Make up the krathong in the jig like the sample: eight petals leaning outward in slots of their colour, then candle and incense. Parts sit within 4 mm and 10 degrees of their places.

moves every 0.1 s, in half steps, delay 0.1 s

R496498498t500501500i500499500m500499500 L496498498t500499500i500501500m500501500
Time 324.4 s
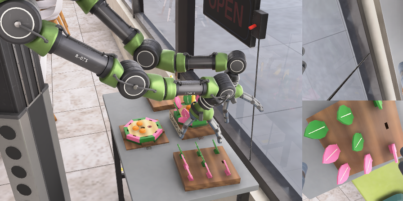C530 R544707533500600500598500482126t500425646i512574647m488574647e482628504 L591701561547588492414548515126t500575645i512426647m488426647e494638578

R498498494500500498500t500509500i500491500m500491500 L496496498500498498500t500491500i500509500m500509500
R505500486502500494500t500512500i500488500m500488500 L496496496498492498500t500488500i500512500m500512500
R514502469505502486500t500511500i500489500m500489500 L495492492494482496500t500489500i500511500m500511500
R524502448506504478500t500510499i500490499m500490499 L491490487490472493500t500489500i500511500m500511500
R532502418506504468500t500511500i500489500m500489500 L485486483487458489500t500489500i500511500m500511500
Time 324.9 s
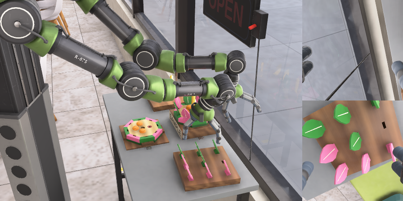C530 R545708531503600501598497482109t500436646i512562647m488562647e480630502 L591700561548587493413549511110t500564646i512437647m488437647e493639578

R532500388507506458500t500511500i500489500m500489500 L479480480481444489500t500489500i500511500m500511500
R522498363505506454500t500512500i500488500m500488500 L473476488477434490500t500489500i500511500m500511500
R505494348501506454500t500511500i500489500m500489500 L468470498474428496500t500489500i500511500m500511500
R485492345497506456500t500511500i500489500m500489500 L465466509472426500500t500489500i500511500m500511500
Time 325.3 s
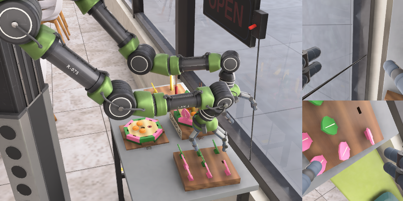C530 R552708514524597504595477479085t500448646i512550647m488550647e469642492 L588698559555584499418553481085t500552646i512449647m488449647e487644579

R467492347495506460500t500511500i500488500m500488500 L464464521469424506500t500489500i500511500m500511500
R449492352491506465500t500512500i500488500m500488500 L463464533469424512500t500489500i500512500m500512500
R434492357488506471500t500512500i500488500m500488500 L465460546469424516500t500488500i500512500m500512500
R422492364486506475500t500512500i500488500m500488500 L464456554470424520500t500488500i500512500m500512500
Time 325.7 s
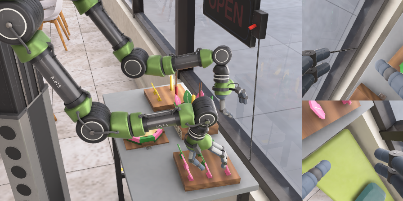C530 R548707488547588501586455476058t500462646i512537647m488537647e450655481 L583692562551586509435545438060t500539646i512462647m488462647e481648581

R411490369486506477500t500513500i500488500m500488500 L461454561468424524500t500487500i500512500m500512500
R401488376483506481500t500513500i500487500m500487500 L459450567468424528500t500494499i500505499m500505499
R392484384481506483500t500505499i500496499m500496499 L457446571468426530500t500483494i500513496m500513496
R395484402483506487500t500516494i500487496m500487496 L459446567472434530500t500495499i500503499m500503499
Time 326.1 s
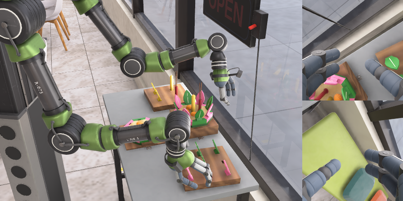C530 R534705465559581493578441478030t500476646i512523647m488523647e430661478 L576685572534593511466523409033t500525646i512475647m488475647e479649587

R405484421485506489500t500505499i500496499m500496499 L462452557476444526500t500487496i500510498m500510498
R426486444486504493500t500514495i500489497m500489497 L471462542480458521500t500505503i500497502m500497502
R448488464490504495500t500496503i500502502m500502502 L480474529487472515500i500498501m500498501
R469492480t500504499i500496499m500496499 L487484515493484510500t500508503i500496502m500496502
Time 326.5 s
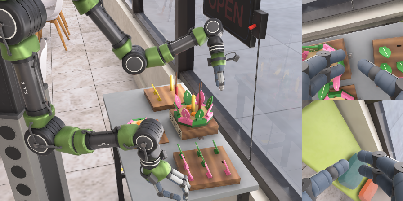C530 R517702450564575484573434481011t500487643i512515645m488515645e413663481 L570676582515599505498506400016t500515643i512482645m488482645e480649592

Rt500492503i500504502m500504502
Rt500495502
hold
hold
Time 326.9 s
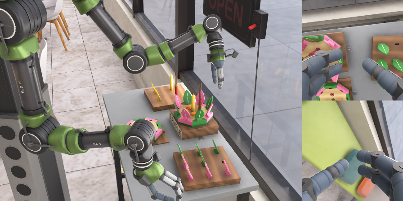C530 R514701447564574482572433482013t500484645i512515646m488515646e410663482 L568675584511599503504503400027t500523646i512478647m488478647e481649593

hold
hold
hold
R496498500 L496498500
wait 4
B498504505
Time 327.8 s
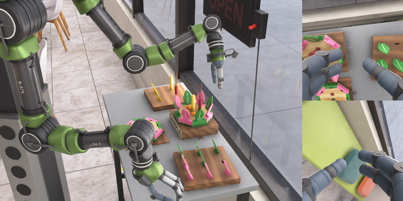C530 R514701447564574482572433482017t500482646i512516646m488516646e410663482 L568675584511599503504503400027t500523646i512478647m488478647e480649593

B494513517
R498498502 B489525533
R495494510498500500500 B483536548
B478545559
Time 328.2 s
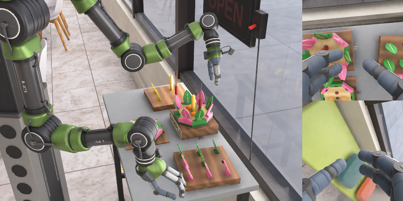C530 R517702456565575486573433485017t500482646i512516646m488516646e411663488 L564674595510599505509504400027t500523646i512478647m488478647e476649603

B475551567
L494498506498500498500 B474553570
B474551569
B477545562
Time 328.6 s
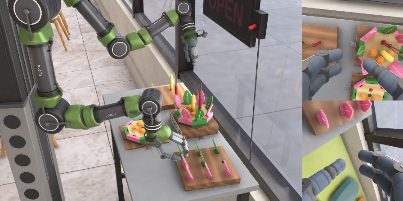C530 R523701505567574497574433500017t500482646i512516646m488516646e413663512 L543675650510599505528502404027t500523646i512478647m488478647e455649638

B481538552
B486528539
B492517524
hold
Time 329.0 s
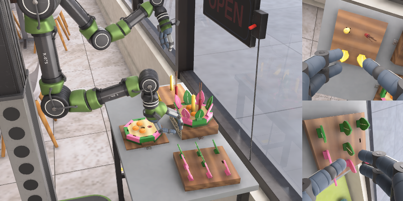C530 R520701539567574507573433511017t500482646i512516646m488516646e412663533 L519675686510599506542502409027t500523646i512478647m488478647e433649663

hold
hold
hold
hold
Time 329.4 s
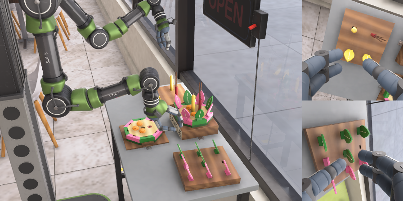C530 R521701544566574509573433513017t500482646i512516646m488516646e412663534 L515675691509599507544502410027t500523646i512478647m488478647e431649665

hold
hold
hold
hold
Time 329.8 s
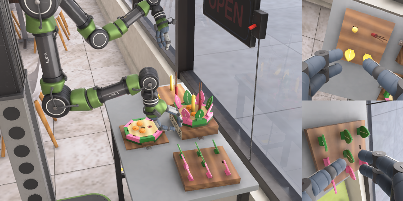C530 R520701545566574509573433513017t500482646i512516646m488516646e411663534 L514675692509599507545502410027t500523646i512478647m488478647e431649665

hold
hold
hold
hold
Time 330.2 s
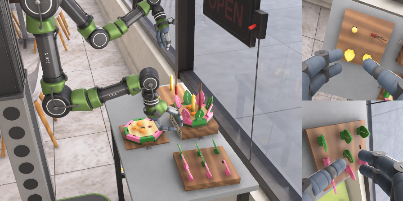C530 R521701545566574509573433513017t500482646i512516646m488516646e411663534 L515675691509599507544502410027t500523646i512478647m488478647e431649665

R498506500e504508500 L496506500e502506500
R498522500e504522500 L498522500e502522500
R500538500e504540500 L500538498e502538500
R498546498e502548500 L500544498e502546502
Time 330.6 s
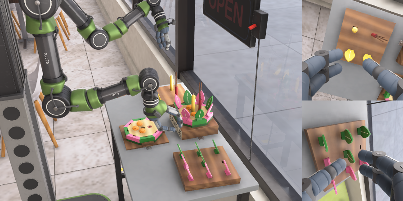C530 R520703545566574509573433513017t500482646i512516646m488516646e411664534 L515676692509599507544502410027t500523646i512478647m488478647e431650665

R498540498e502544500 L498538498e502542502
R498524498 L498524500
hold
hold
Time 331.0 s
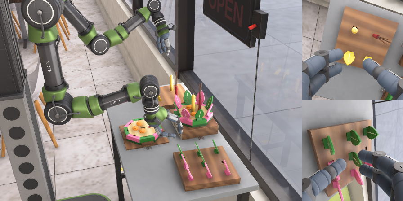C530 R521710545566574509573433513017t500482646i512516646m488516646e411671534 L515683691509599507544502410027t500523646i512478647m488478647e431657665

hold
R498510500500500506500
R500520502499500514500
R502532502496498524500 L498498498
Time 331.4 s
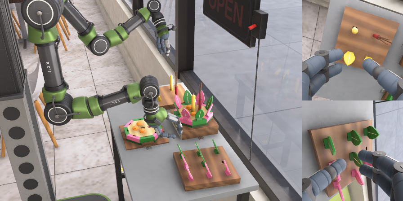C530 R520710545566574509573433513017t500482646i512516646m488516646e412671534 L515683692509599507544502410027t500523646i512478647m488478647e431658665

R502542502496498532500
R502542502496498530500
R500538500498500522500
R498524500
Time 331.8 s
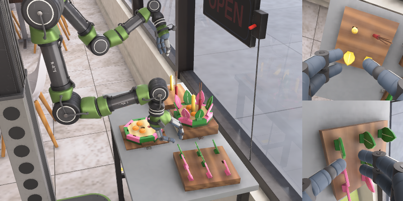C530 R521717545553584508583446515017t500482646i512516646m488516646e420671535 L515683691509599507544502410027t500523646i512478647m488478647e431658665

hold
hold
hold
hold
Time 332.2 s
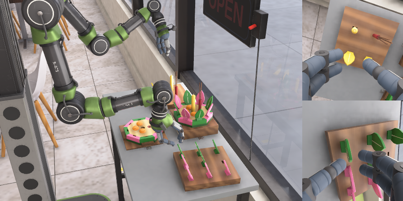C530 R521720545549587508586450515017t500482646i512516646m488516646e422671535 L515683691509599507544502410027t500523646i512478647m488478647e431658665

hold
R502508500500500502500
R506518500500500504500
R512536501499498508500
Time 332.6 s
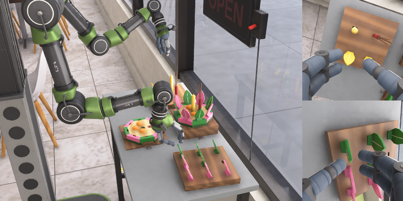C530 R521721545548587508586451515017t500482646i512516646m488516646e423671535 L515683691509599507544502410027t500523646i512478647m488478647e431658665

R518550501499498512500t500505500i500496500m500496500
R516548501
R512538501t500506500i500495500m500495500
R506520500t500506500i500495500m500495500
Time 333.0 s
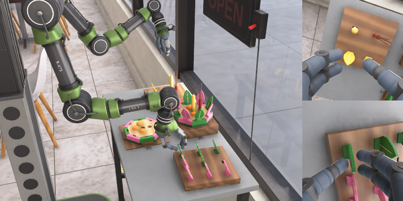C530 R524729546543590508588456516010t500486646i512513646m488513646e428670536 L515683691509599507544502410027t500523646i512478647m488478647e431658665

Rt500506500i500495500m500495500
Rt500506500i500495500m500495500
Rt500501500i500498500m500498500
Rt500504497i500497498m500497498
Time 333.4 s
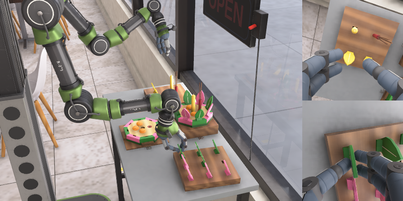C530 R524730546543590508588456516002t500491646i512510647m488510647e430670536 L515683691509599507544502410027t500523646i512478647m488478647e431658665

Rt500508495i500494497m500494497
Rt500512494i500492496m500492496
Rt500511495
hold
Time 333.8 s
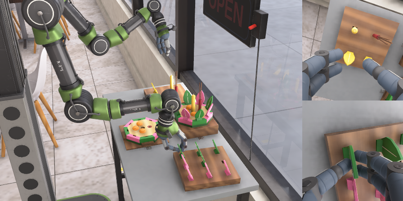C530 R524731546543590508588456516000t500492645i512509646m488509646e430670536 L515683691509599507544502410027t500523646i512478647m488478647e431658665

hold
R498488500
R498476500
R498452500500500494500
R494434504501502488500
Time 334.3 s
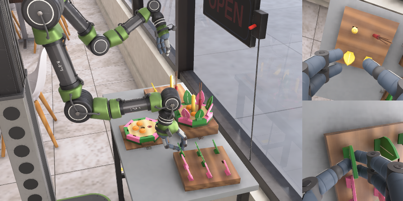C530 R524728546543590508588456516000t500492645i512509646m488509646e429670536 L515683691509599507544502410027t500523646i512478647m488478647e431658665

R482430521503506484500
R469436546505514482500
R450454577507532486500
R438470602510552495500
